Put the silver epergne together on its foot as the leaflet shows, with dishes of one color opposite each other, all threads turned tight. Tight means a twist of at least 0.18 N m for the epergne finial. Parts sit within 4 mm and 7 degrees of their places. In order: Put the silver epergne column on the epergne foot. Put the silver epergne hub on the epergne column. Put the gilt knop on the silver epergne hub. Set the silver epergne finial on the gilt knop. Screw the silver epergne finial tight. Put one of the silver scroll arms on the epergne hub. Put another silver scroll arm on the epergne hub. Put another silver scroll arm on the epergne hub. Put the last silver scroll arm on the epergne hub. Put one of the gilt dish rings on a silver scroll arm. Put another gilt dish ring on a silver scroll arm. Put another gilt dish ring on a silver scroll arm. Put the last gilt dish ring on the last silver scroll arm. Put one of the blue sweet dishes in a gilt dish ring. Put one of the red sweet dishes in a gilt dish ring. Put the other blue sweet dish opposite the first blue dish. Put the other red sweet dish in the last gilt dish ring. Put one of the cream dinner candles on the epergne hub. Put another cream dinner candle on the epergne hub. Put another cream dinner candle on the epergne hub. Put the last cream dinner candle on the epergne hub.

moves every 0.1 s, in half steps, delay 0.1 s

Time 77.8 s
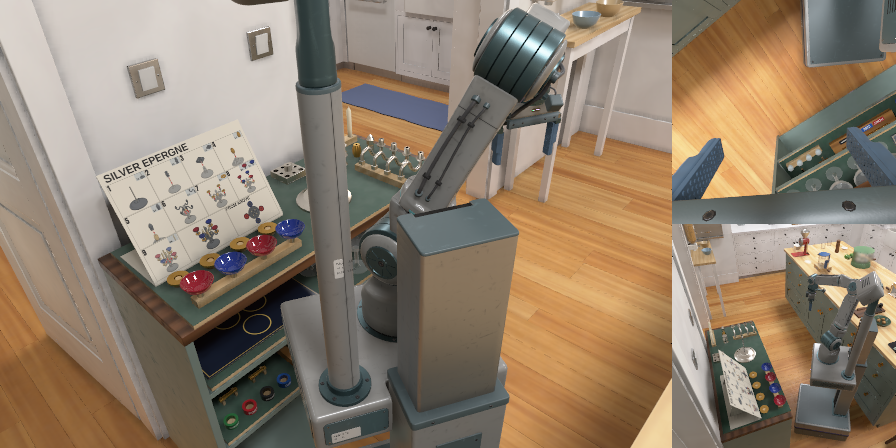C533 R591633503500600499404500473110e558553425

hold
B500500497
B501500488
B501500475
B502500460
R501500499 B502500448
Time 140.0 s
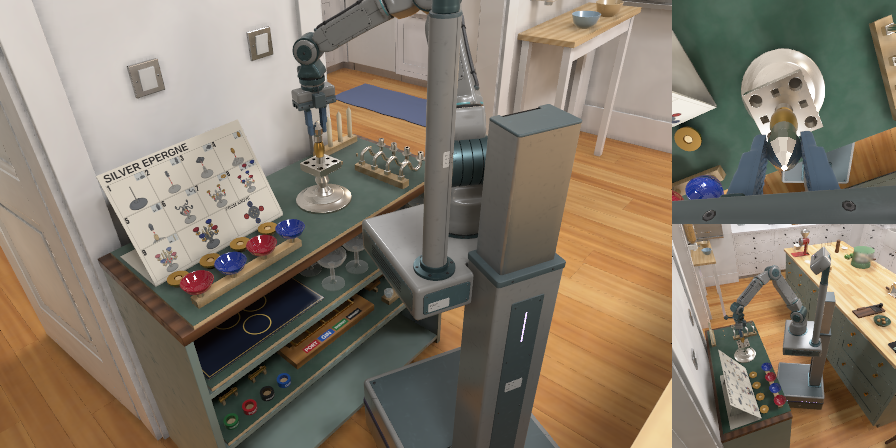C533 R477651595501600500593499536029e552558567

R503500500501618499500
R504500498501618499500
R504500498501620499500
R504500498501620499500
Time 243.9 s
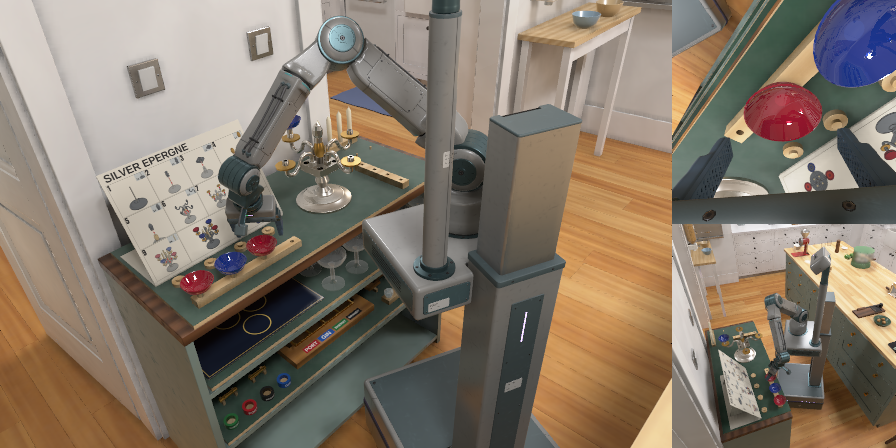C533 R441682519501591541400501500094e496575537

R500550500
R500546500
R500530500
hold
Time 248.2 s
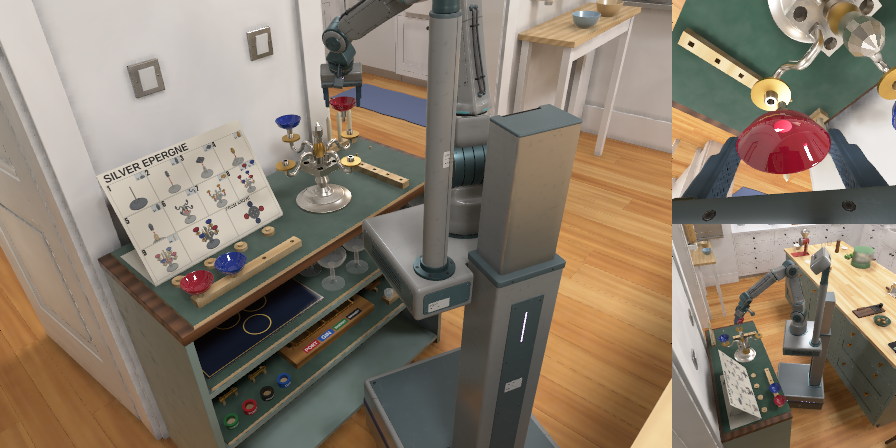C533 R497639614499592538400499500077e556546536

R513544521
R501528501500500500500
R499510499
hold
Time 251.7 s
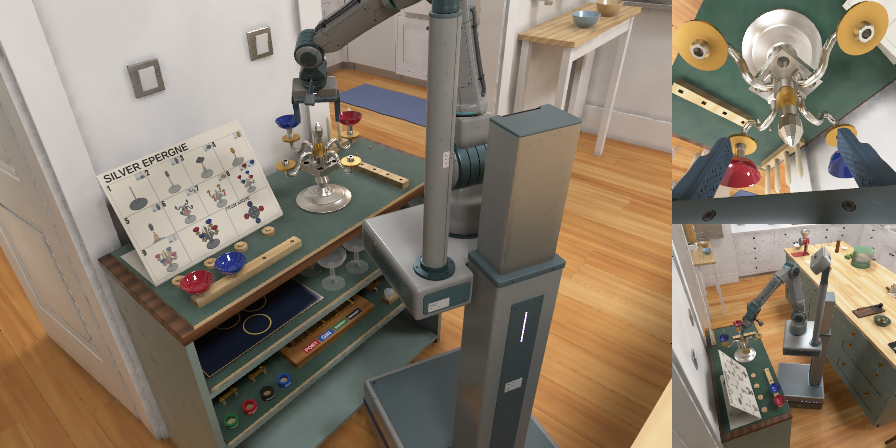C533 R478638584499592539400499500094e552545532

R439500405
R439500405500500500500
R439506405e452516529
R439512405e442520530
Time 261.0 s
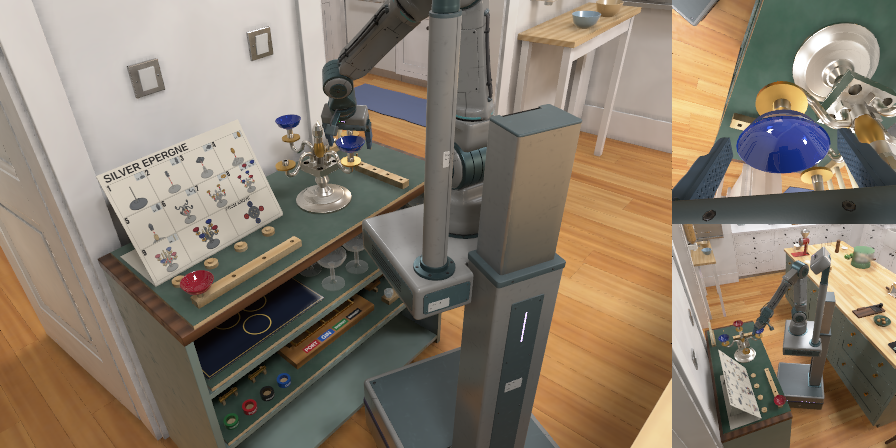C533 R500650573509591541403498526094e558543518

R461484439500496500500
R445510418500494500500
R440524409500494500500
R439532407499494499500
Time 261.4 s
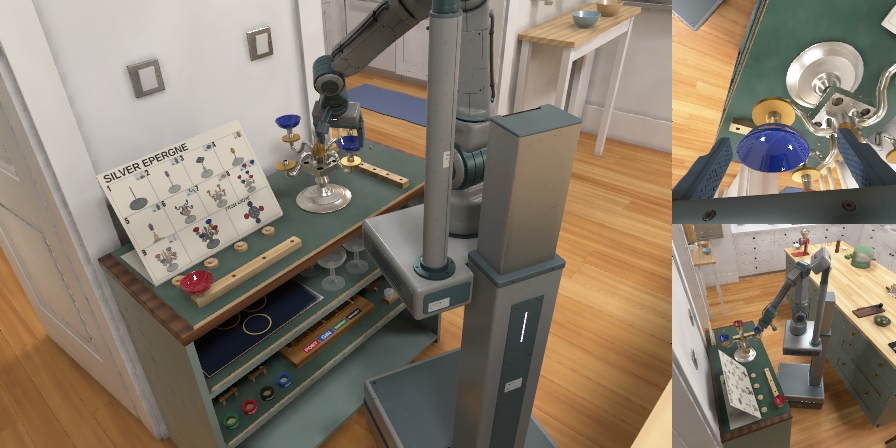C533 R492647561508590542403498523094e556544519

R439534407499492499500
R434536409499492499500e422522572
R433534410499494501500e410530567
R429534415499494501500
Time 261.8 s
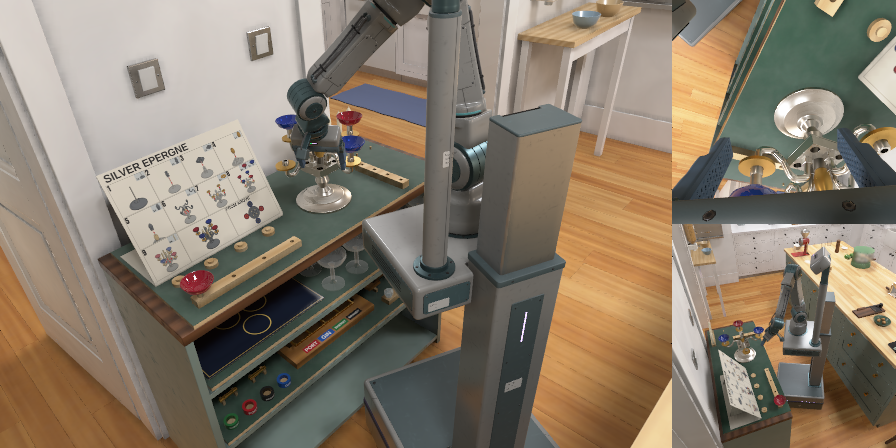C533 R481653544507590542402499519094e545546529

R428534416497494500500
R425536416499494499500
R424536421500494500500
R421534424500492500500
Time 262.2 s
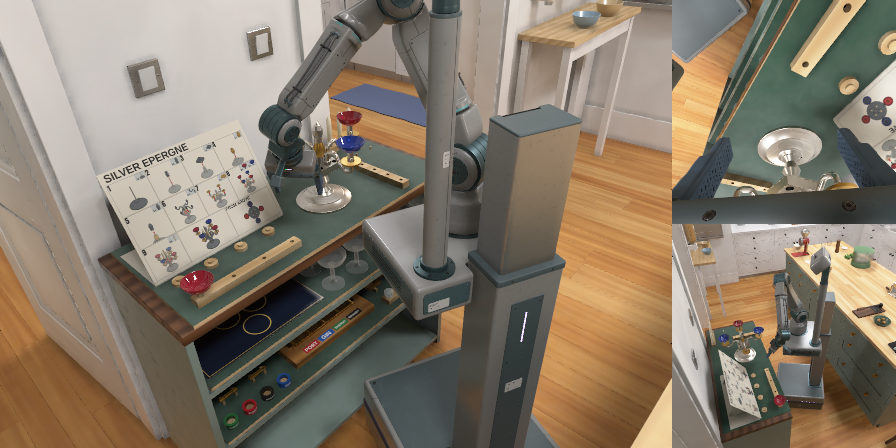C533 R465660527506591542401499515094e524555537

R418534427499492501500e405560488
R415534429497492500500e409566481
R414534431499494499500e414568472
R413534432500494500500e421570462
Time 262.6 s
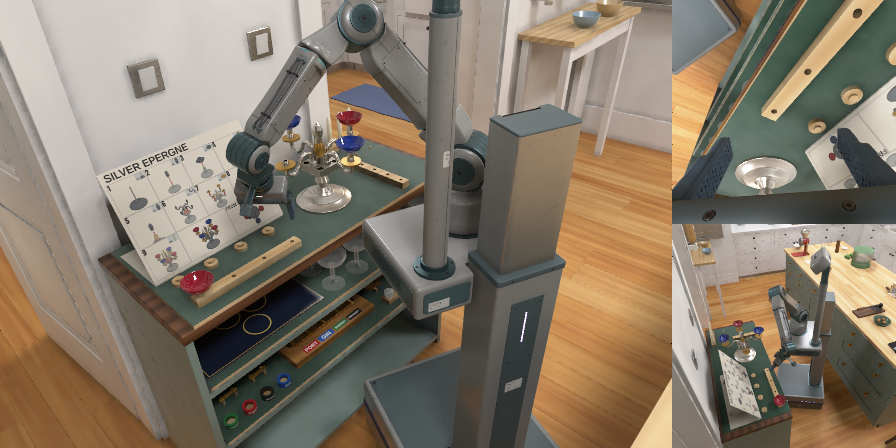C533 R448667512504591542400500510094e504567535

R410534435499494501500e426572456
R407534441499492501500e432576453
R405532444500492500500e437580447
R405532444500492500500e443584441
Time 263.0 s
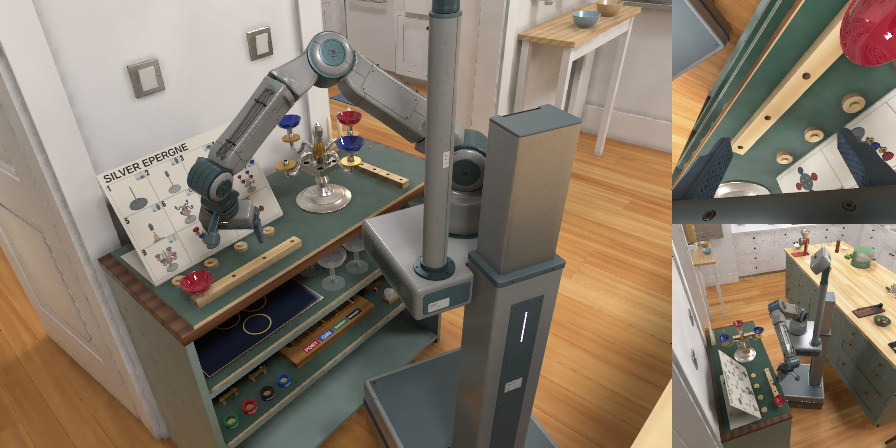C533 R428675498502591542400500505094e485587523

R406532445499494501500e450588437
R422526455499494501500
R441520467
R465508481
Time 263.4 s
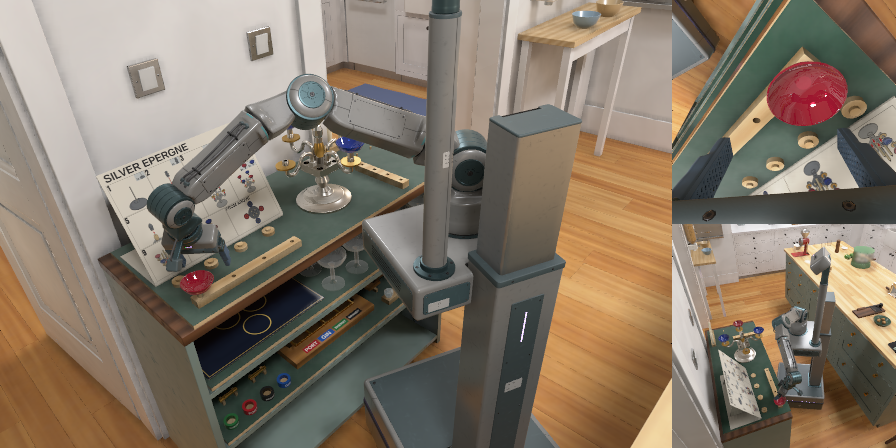C533 R410681487502591542400501501094e477603511

hold
R497498500
hold
R499500501500498500500
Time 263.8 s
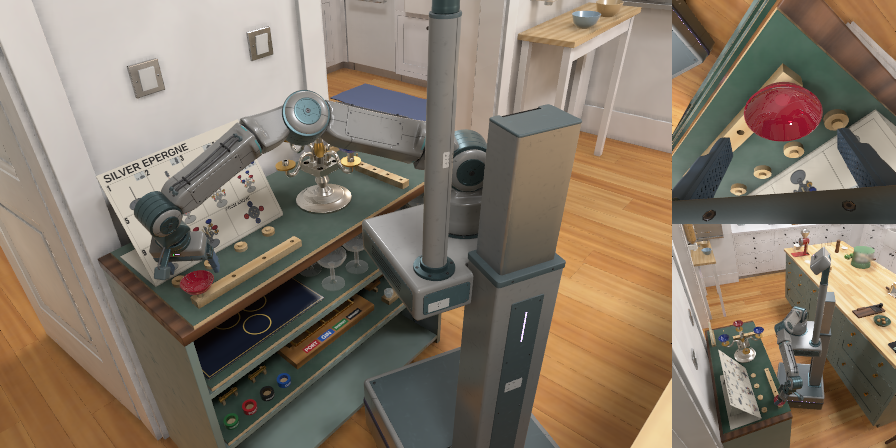C533 R407682486501591541400501501094e476604509

R501516501
R501534501
R500546500
R500548500
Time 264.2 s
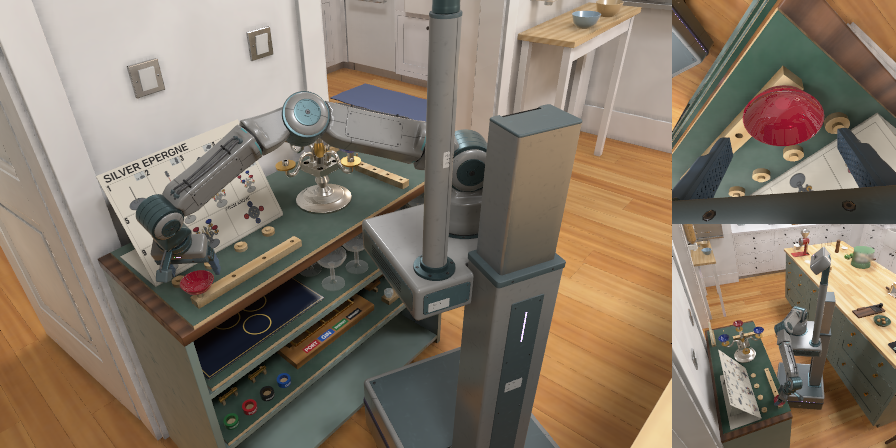C533 R407685486501591541400501500094e476606509

R500534500
hold
hold
R501498501500500500460
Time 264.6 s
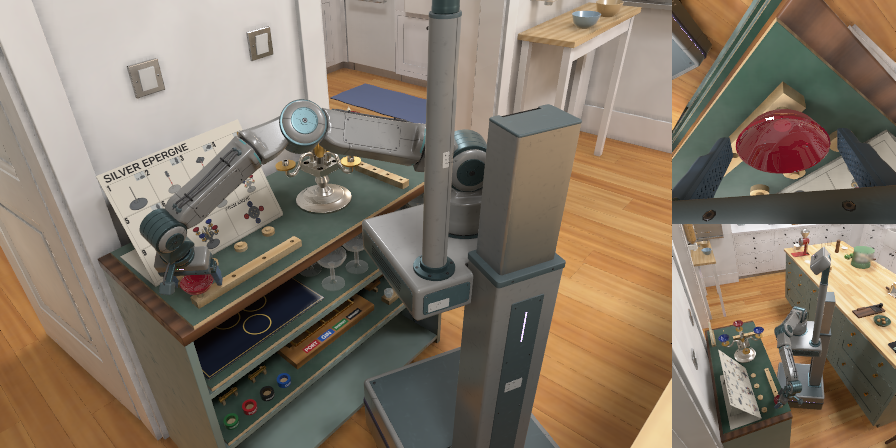C533 R407692486501591541400501500094e474609509

R501500501500500500460
R501500501500500500460
R500500500500500500490
R500500500500500500490
R500500500500500500490
hold
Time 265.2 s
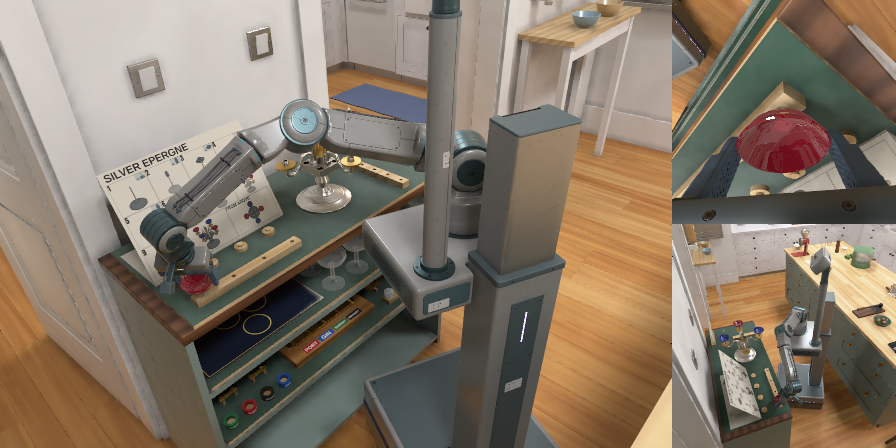C533 R407692486501591542400501500077e474609509

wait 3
R501478501
R504454507e506476514
R517432529500502500500
R529428557500506500500
R541434582500508500500
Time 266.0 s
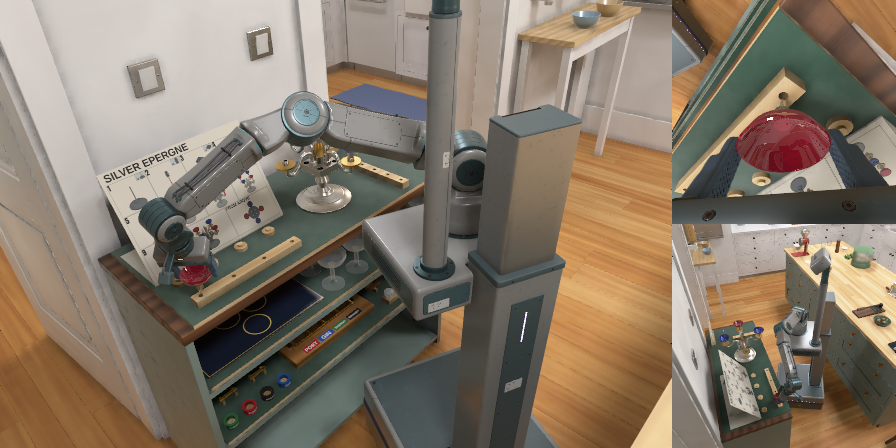C533 R408685488501591542400501500077e476604512

R550446593500508500500
R552452597501508499500
R553452596501510499500e549436570
R552452597501510499500e552442567
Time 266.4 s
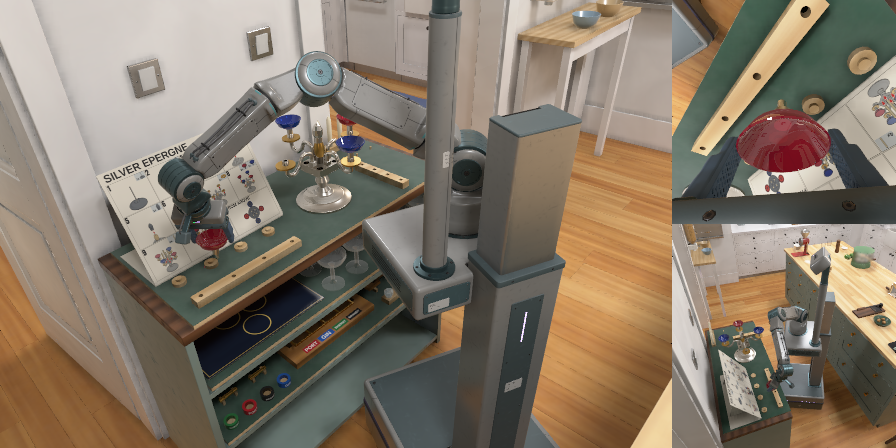C533 R418673506503591542400500505077e485588526

R553454599501508499500
R552454597500508497500
R550454596501508499500
R552454597501510499500
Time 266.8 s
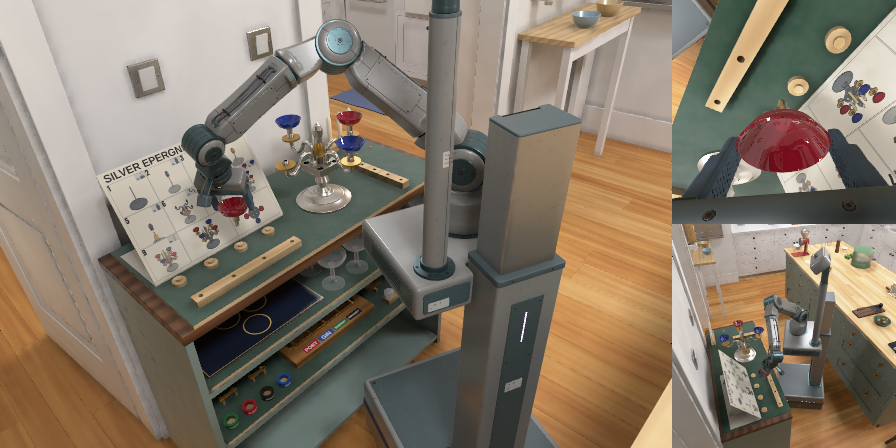C533 R430662528506591542401501512077e500573541

R552454597501510499500e567454540
R552452597500508500500e568460539
R552454597501508499500
R552454597501508499500
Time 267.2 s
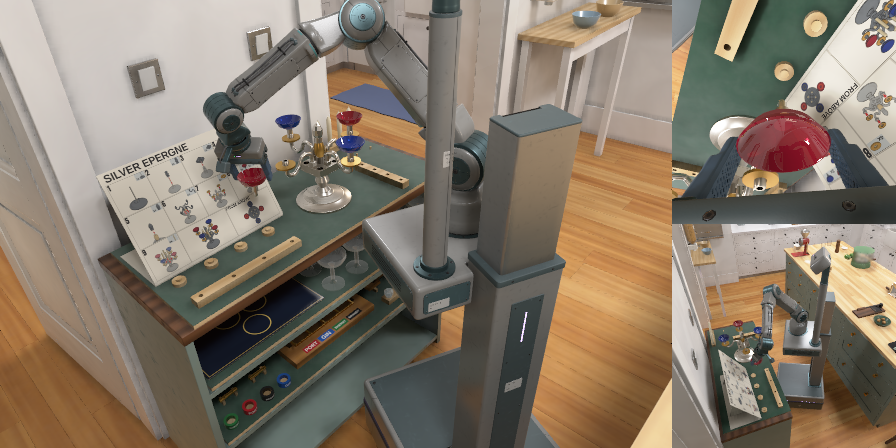C533 R439654545509591542402501517077e510566547

R550454596501508499500
R550454596500508500500
R548462589501508499500
R535490562501506499500
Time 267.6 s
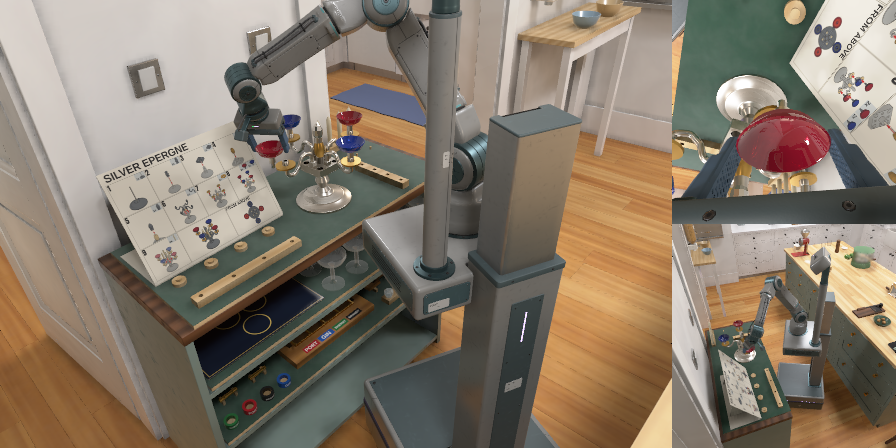C533 R450645565511590541403502523077e524559550

R518518533
R505522513
hold
hold
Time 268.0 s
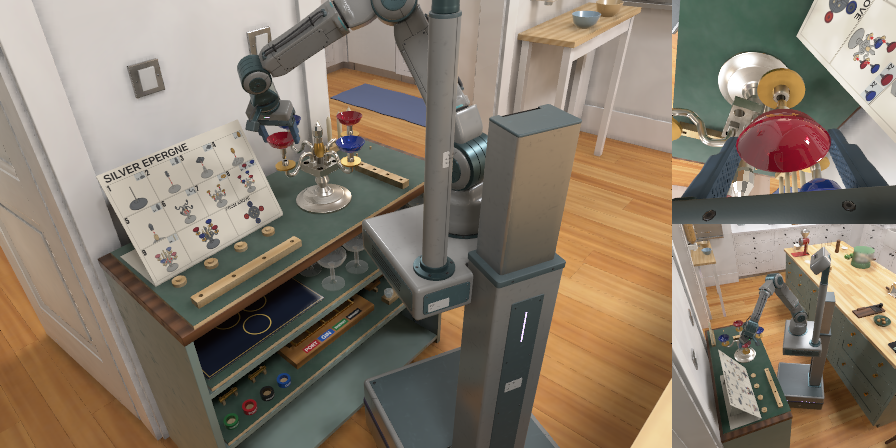C533 R455646574513590541403502526077e528557551

hold
hold
R501502499503500500500
R503506500
